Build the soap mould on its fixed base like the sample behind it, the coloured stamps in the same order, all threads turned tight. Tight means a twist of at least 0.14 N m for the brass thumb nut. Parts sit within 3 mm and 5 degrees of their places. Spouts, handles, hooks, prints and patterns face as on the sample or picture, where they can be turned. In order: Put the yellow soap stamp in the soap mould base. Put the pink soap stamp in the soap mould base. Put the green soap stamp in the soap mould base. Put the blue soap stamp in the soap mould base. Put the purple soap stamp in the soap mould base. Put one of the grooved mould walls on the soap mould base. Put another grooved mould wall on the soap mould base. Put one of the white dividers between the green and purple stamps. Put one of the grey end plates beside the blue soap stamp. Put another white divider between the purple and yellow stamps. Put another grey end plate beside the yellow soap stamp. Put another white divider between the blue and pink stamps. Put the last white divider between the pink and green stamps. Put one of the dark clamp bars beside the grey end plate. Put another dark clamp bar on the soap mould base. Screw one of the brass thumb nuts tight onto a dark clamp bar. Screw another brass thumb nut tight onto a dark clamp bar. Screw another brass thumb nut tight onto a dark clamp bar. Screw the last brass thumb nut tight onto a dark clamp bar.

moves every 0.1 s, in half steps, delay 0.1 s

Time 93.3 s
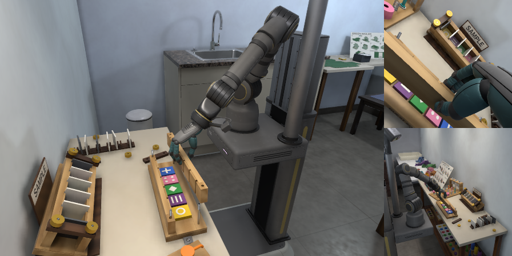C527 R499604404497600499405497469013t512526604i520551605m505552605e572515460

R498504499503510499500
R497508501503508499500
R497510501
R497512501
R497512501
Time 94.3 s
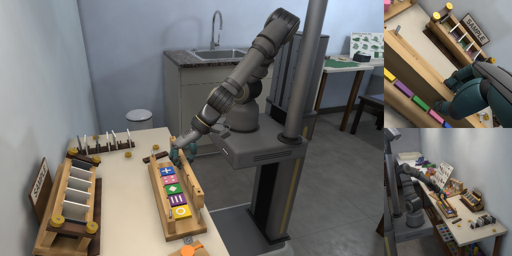C527 R499608403498600500404498474013t513526604i520551605m505552605e572516456

R497502501
R497514501
R497532501
R499548502
R499558502
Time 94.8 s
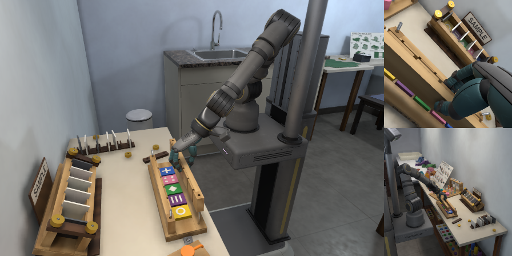C527 R499612403498600500404498474013t513526604i520551605m505552605e572518452

R499560502
R499556502
R499544502
R499530502
R499516502
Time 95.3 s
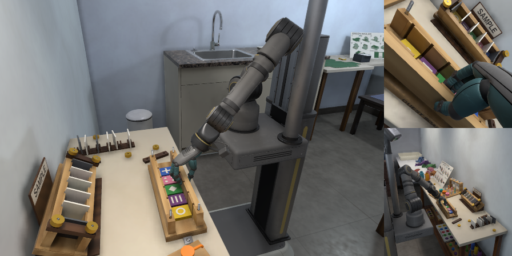C527 R499623403498600500404498474013t513526604i520551605m505552605e572523444

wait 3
Rt502514496i499492497m500495498
R497500501t501500500i500499500m500499500
Rt500499500i500501500m500501500
Rt500499500i500502500m500502500
R499500502t500499500i500503500m500503500
Rt500498500i500503500m500503500
R499498502t500494499i500506500m500506500
Rt500496500
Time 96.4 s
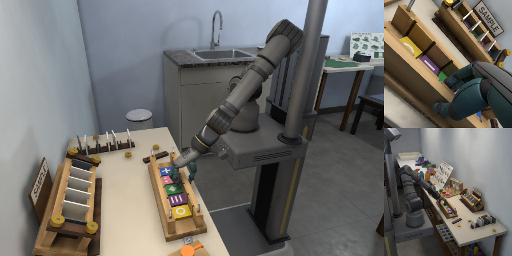C527 R499624403498600500404498474020t513522605i520555605m506555605e572524444

hold
hold
R497480501
R497458501
R497422501
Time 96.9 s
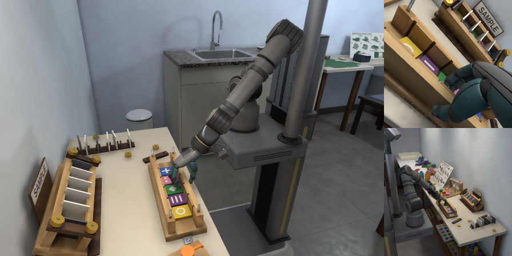C527 R499622403498600500404498474028t513518605i520559605m506560605e572522446

R489402507
R453416532
R410446562501498498500
R378476587
R368490593500496500500
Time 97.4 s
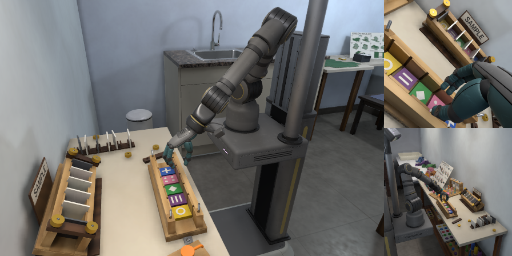C527 R490607409499600500404499473028t513519605i520559605m506560605e564514457

R373498597
R381500596500496500500
R390500597
R398500598498498499500e423500543
R407502603499498502500e432504542
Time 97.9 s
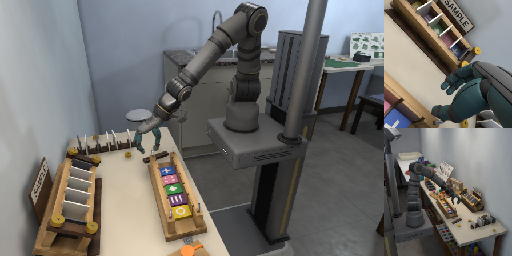C527 R465607428499600500404500470028t513519605i520559605m506560605e544512465

R416504606499496502500e439506546
R425506611e440506555
R432508616500496500500e445508561
R441510619
R449512622500496500500
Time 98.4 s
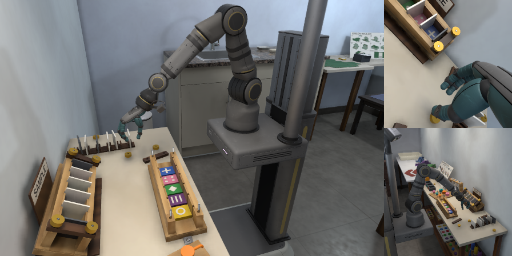C527 R449608450499600500405499468028t513519605i520559605m506560605e532513476

R457516623
R462520620500496500500
R470522602
R479524577
R487520548
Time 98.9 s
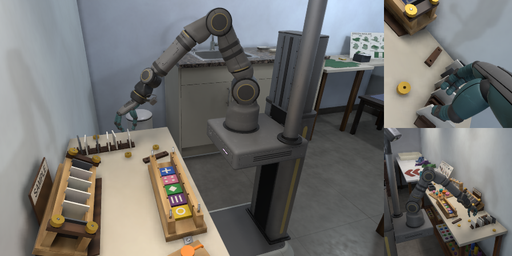C527 R441612473500600500406500466028t513519605i520559605m506560605e525516488

hold
hold
hold
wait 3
R500500500
hold
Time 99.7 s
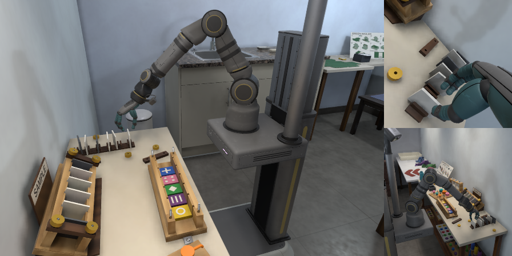C527 R440614477499600500406499466028t513519605i520559605m506560605e523517490

hold
R500518500501500498500t500505500i500497500m500497500
R503536499t500507500i500495500m500496500
R503542499m500496500
R502536501t500505500i500495500m500495500
R500520500t500505500i500495500m500496500
Rt500505500i500495500m500495500
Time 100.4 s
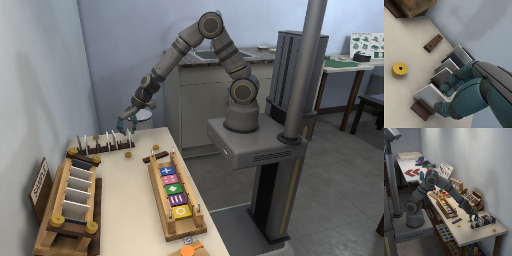C527 R440621477500600500406500466016t513526605i520554605m506555605e520520494

Rt500505500i500495500m500495500
Rt500505500i500495500m500495500
Rt500505500i500495500m500495500
Rt500505500i500495500m500495500
Rt500503500i500498500m500495500
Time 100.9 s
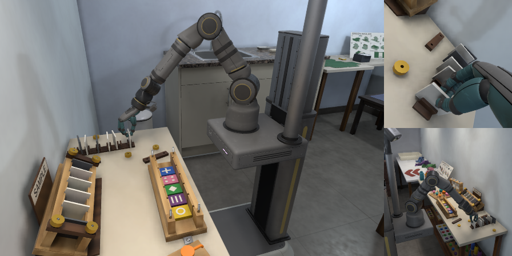C527 R440621477500600500406500466003t513532605i520547606m506548605e520520494

Rt500505498i499497499m500499499
R500490500t501513495i498494497m499496497
R501472498500498500500t502520491i497491496m499493495
R507444486500492500500t502521490i497490495m499491495
R520420467500482500500
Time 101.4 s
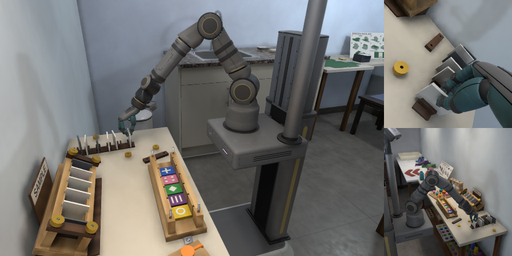C527 R440619477500600500406500465000t513534604i520546605m506546605e522518491

R537410443500470500500t503519492i498489496
R551414421500458500500
R561426405501450498500
R567438394501444498500
R569450389501442498500
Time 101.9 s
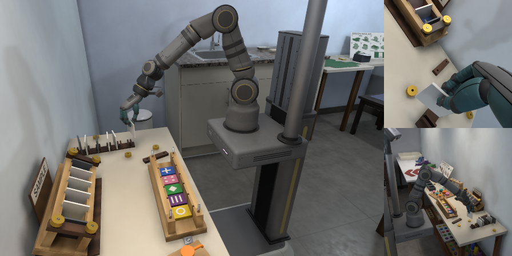C527 R449602463500600500418500443000t513534604i519546606m506546605e535511485

R572460385500440500500
R573468384500438500500
R573476382500438500500
R573482382501438498500
R573486382501438498500
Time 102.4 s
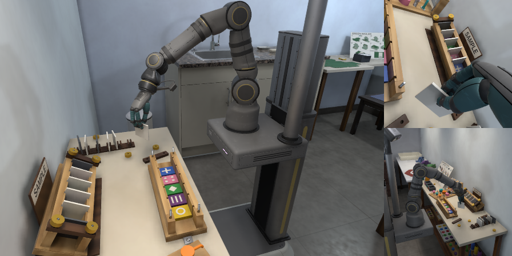C527 R464594439499600501450501413000t513534604i519546606m506546605e541510481

R573492382499436497500
R573498382499436497500
R573508382498438499500
R573516382500438500500
R571530387500442500500
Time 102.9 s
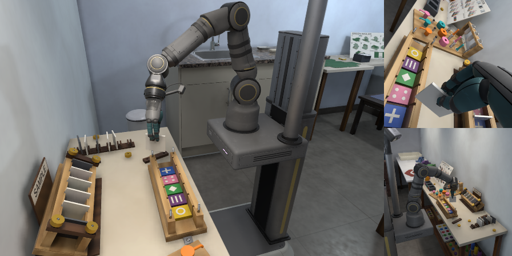C527 R480594414500600501493501400000t513534604i519546606m506546605e536511478

R566546396501446498500
R553556417499456497500
R534558446498470499500
R516544472
R506526489
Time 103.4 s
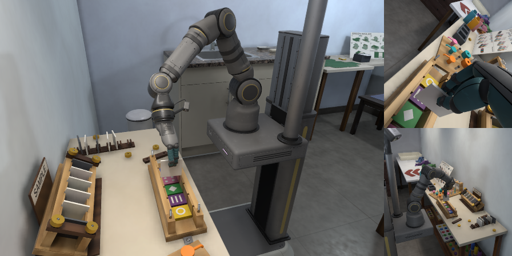C527 R492604396500600502526502403000t513534604i519546606m506546605e524517472

R501510496500498500500
hold
hold
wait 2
R499498502
R499498504
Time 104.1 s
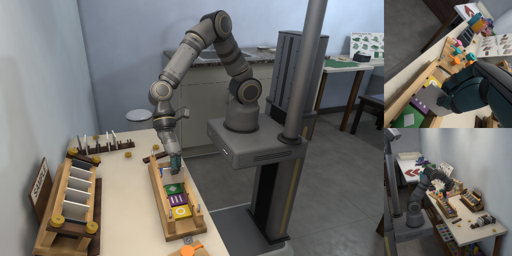C527 R492606395500600502528502404000t513534604i519546606m506546605e523518471

hold
hold
hold
R497498503496502494500
R496500505492504487500
R496502505492504487500
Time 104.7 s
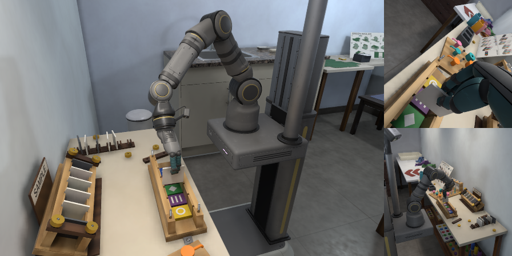C527 R492606395502600500527499404000t513534604i519546606m506546605e522518472

R497504503
R499508502
R500510500
R500514500
R499514502
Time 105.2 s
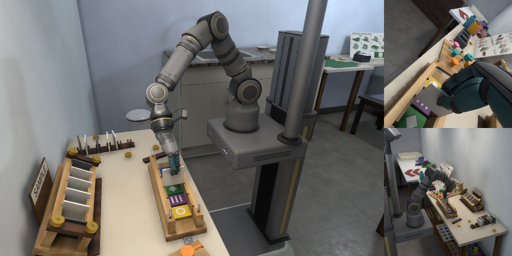C527 R492608395506600498526496403000t513534604i519546606m506546605e520519472

R499510502
R499506502t502519492
hold
hold
hold
R499514502
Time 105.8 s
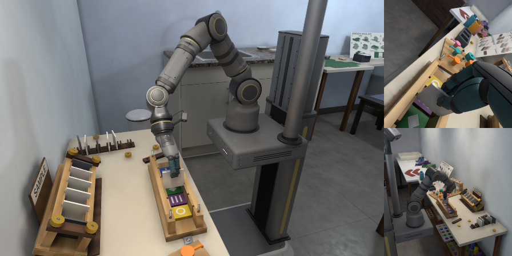C527 R492609395506600498526496403000t512534604i519546606m506546605e519520472

R499528502
R499542502
R500544500
R500536500
R499526502
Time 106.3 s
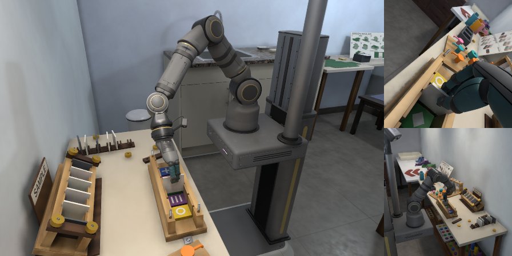C527 R492616395506600498526496403000t512534604i519546606m506546605e515523471

R499516502
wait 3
R499498502t501510497i499495498m499496498
Rt501500500i500499500m500499500
Rt500499500i500501500m500501500
Rt500499500i500502500m500502500
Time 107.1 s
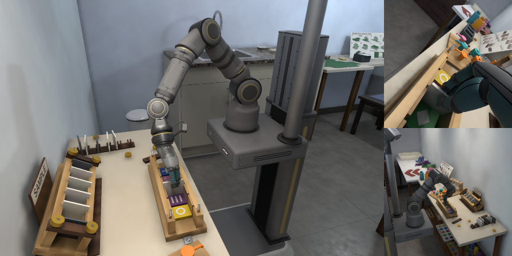C527 R492618396506600498526496403001t512533605i520547606m506547605e514524471

Rt500498500i500502500m500502500
Rt500498500i500503500m500503500
Rt500493500i500506500m500506500
Rm500505500
Rm500503500
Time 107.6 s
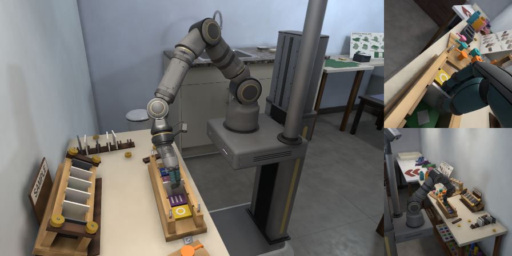C527 R492618396506600498526496403010t512528605i519551606m506552605e514524471

hold
R500488500t500501499i500498499m500498500
R500468500
R489448507500504500500t500502500
R473432518498510499500
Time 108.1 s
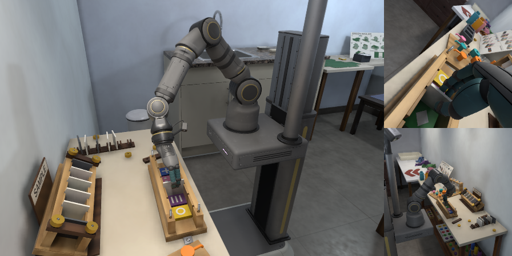C527 R492616395506600498526496403013t512526604i519552605m506552605e517522472

R445436536498522499500
R418456554497534497500
R398482568497542497500
R389500575498546495500
R385508578498548495500
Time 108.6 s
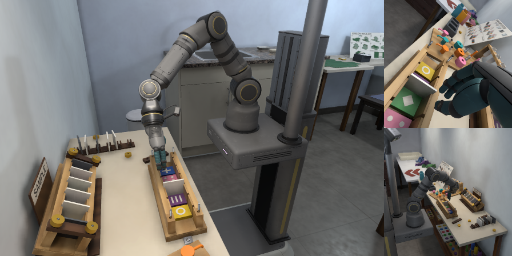C527 R478606404507600495506494400012t512527605i519552605m506552605e519520477

R384512578498548495500
R386518577498548495500
R389524573498546495500
R406530562499538497500
R430534548499528497500
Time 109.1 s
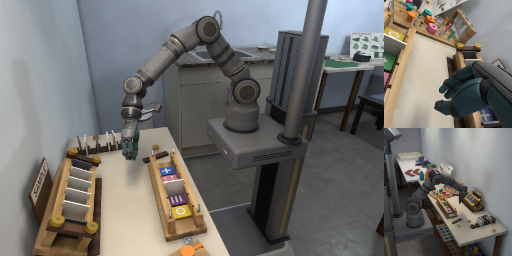C527 R454610420508599491472493404012t512527605i519552605m506552605e512524482

R458528530500518500500
R478518515500510500500
R492506506
hold
hold
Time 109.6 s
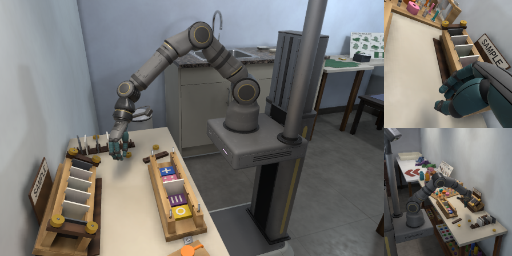C527 R447614425508599490462493408012t512527605i519552605m506552605e509527483

hold
hold
hold
R503500499
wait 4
B502496500
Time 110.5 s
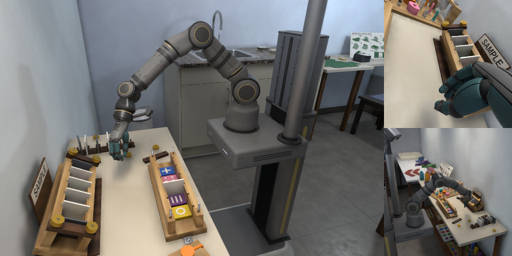C527 R447614424508599490462493408012t512527605i519552605m506552605e510527483

B506484499
R497500503 B511470499
B514463499
B513466499
B508478499
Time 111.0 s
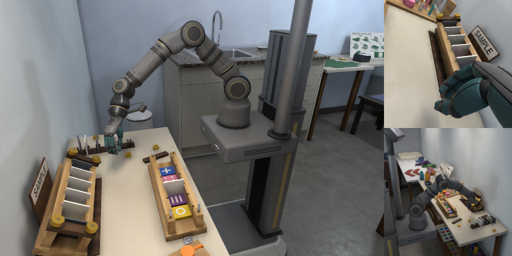C527 R438614437508599489462493408012t512527605i519552605m506552605e501527495

hold
hold
hold
hold
hold
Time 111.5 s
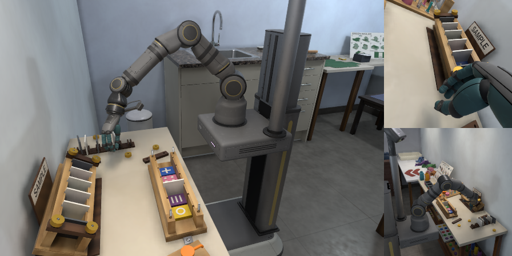C527 R437614438508599490462493408012t512527605i519552605m506552605e499527496

hold
hold
R486492510500506500500
R467484522499514497500
R437480541499526496500
R412482558498536493500
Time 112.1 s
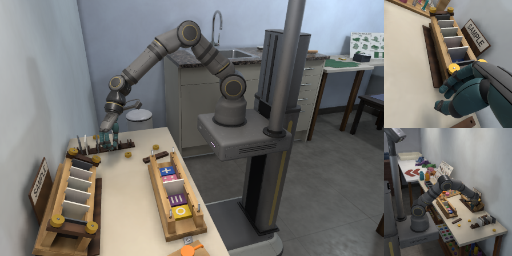C527 R432612441508599489456494411012t512527605i519552605m506552605e499527496

R395488569498542493500
R387494575498546493500
R384498576498548493500
R382502577498548493500
R384506576499546491500
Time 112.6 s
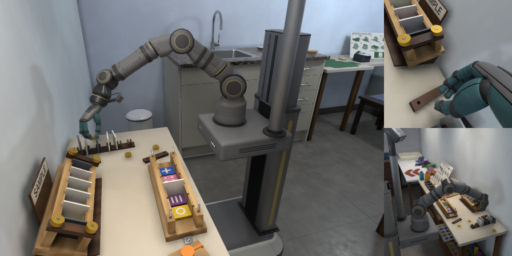C527 R409611456510598484429496430012t512527605i519552605m506552605e492536496

R392510572501544492500
R414514557500536494500
R439518540501526496500
R465514522500516500500
hold
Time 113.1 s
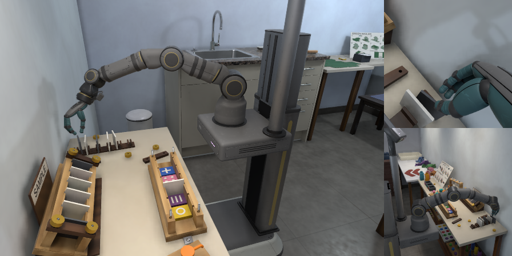C527 R392614467511598482414500448012t512527605i519552605m506552605e484550495

R494502504
R499500502500500500500
hold
hold
hold
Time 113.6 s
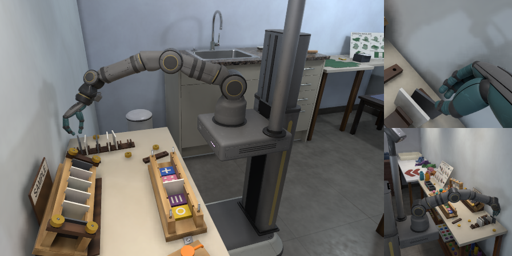C527 R392614467510598482414500449012t512527605i519552605m506552605e484551495

R499512502
R497522501498498499500
R497532501
R498530499
R500526500
R500518500
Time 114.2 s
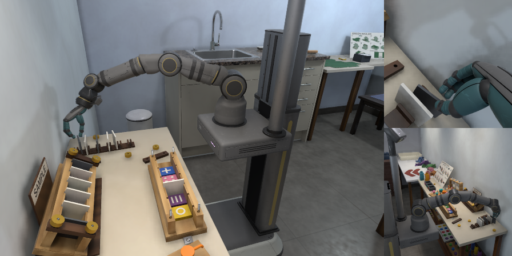C527 R391619467511598481414500449012t512527605i519552605m506552605e483554496

hold
hold
hold
hold
Rt500505500i501496500m500496500
hold
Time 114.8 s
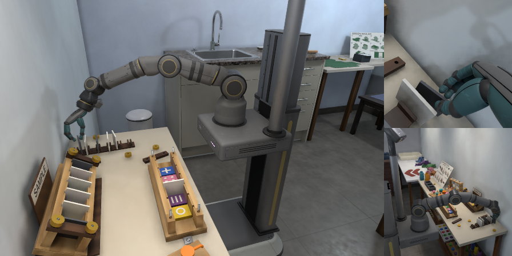C527 R391621467511598481414500449011t512528605i520551605m506551605e482555496

Rt500505500i500496500m500495500
Rt500505500i500496500m500495500
Rt500505500i500496500m500495500
Rt500501499i500495500m499500500
Rt501509497i499497499m499497498
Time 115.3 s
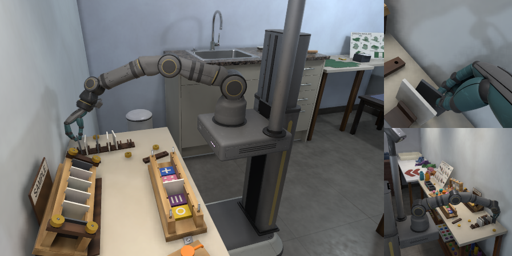C527 R391621467511598481414500449002t512532606i521546606m506546606e482555496

Rt502516493i498495497m499494496
Rt503523490i497493496m499490495
Rt503521491i498492496
Ri498491496m499490495
hold
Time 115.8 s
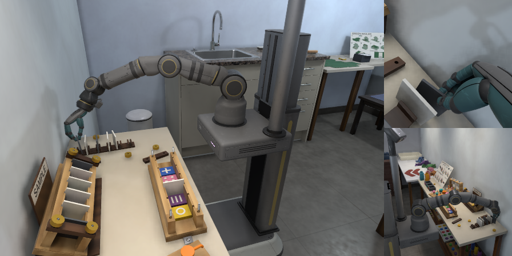C527 R391621467511598481414500449000t512534604i520546605m505546605e482555496

hold
R500480500
R500456500
R500418500
R504392499500498500500
R527390488500488500500
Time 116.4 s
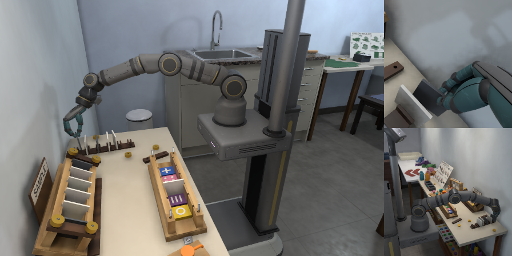C527 R391613467511598481414500449000t512534604i520546605m505546605e484550496

R557404476502476501500
R590432462501462503500
R610454452501452504500t502519492
R625472446499446504500
R628480443499442502500
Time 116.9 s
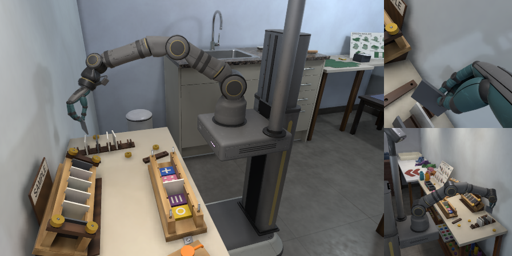C527 R406597461512598484427498431000t512534604i520546605m505546605e494533497

R631484442499442502500
R631488442497442501500
R631490442498442499500
R631492442498442499500
R631492442496440499500
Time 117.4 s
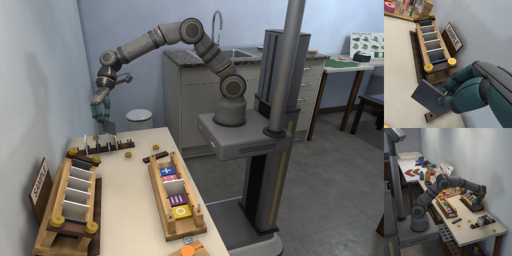C527 R433594449516598490461497408000t512534604i520546605m505546605e505522497

R631494442496440499500
R631496442497442497500
R629498441497442497500
R631500442495442496500
R623508446495444496500
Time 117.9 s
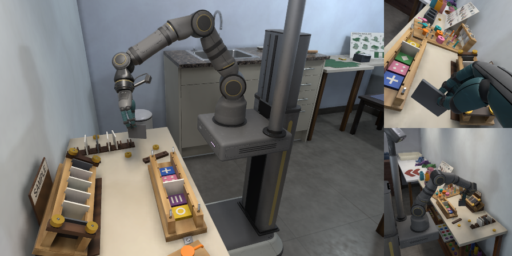C527 R460593437520598495502495400000t512534604i520546605m505546605e513517495

R602532457495454496500
R573558468497466497500e485508482
R540570482e473516486
R518564491e472518490
R504542499e480514495
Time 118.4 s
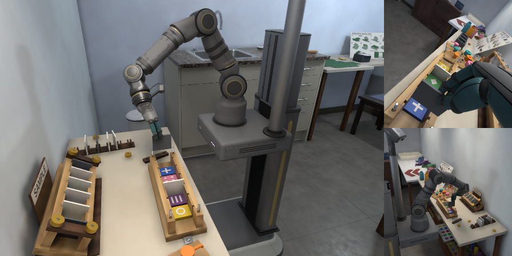C527 R478602429523597498528492404000t512534604i520546605m505546605e511518492

Rt501518492
R499506502
hold
hold
hold
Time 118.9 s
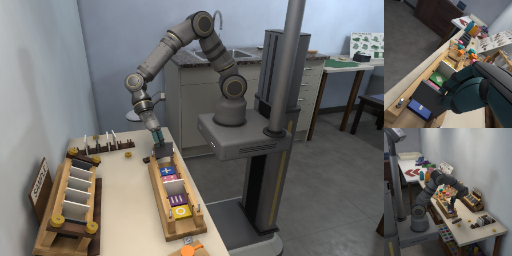C527 R478606429523597498528492404000t512534604i520546605m505546605e510519492

R497502501
R497506503
R497510503
R499512502500502500500
R500512500
R500514500
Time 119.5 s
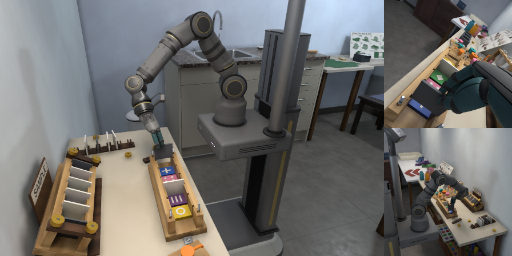C527 R478608429523597498528492404000t512534604i520546605m505546605e509519492

hold
R499506502
hold
hold
hold
R500514500
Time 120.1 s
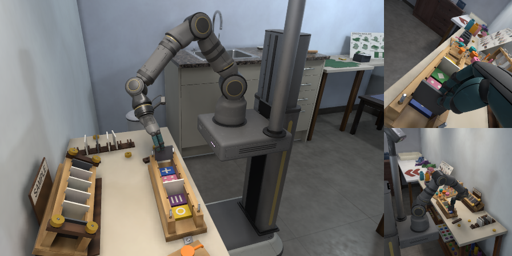C527 R478609430523597498528492404000t512534604i520546605m505546605e508520492

R500528500
R499542502
R499542502
R499536502
R500526500
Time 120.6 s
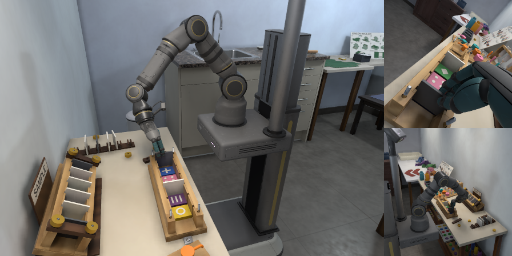C527 R478616430523597498528492404000t512534604i520546605m505546605e504523491

R498516499
hold
hold
R499500502
hold
hold
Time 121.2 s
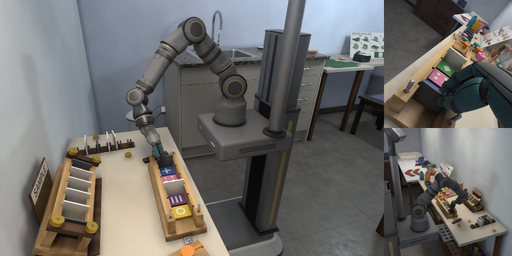C527 R478618429523597498528492404000t512534604i520546605m505546605e503524491

Rt500509496i499495498m500495497
R500498500t501500500i500500501m500499500
Rt500499500i500501500m500501500
Rt500499500i500502500m500502500
Rt500499500i500502500m500503500
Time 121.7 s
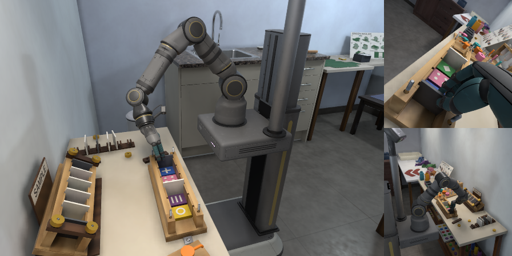C527 R478618429523597498528492404003t512532605i520547605m505547605e503524491

Rt500498500i500503500m500503500
Rt500493500i500506500m500505500
Rt501494500i500505500
Ri500503500
hold
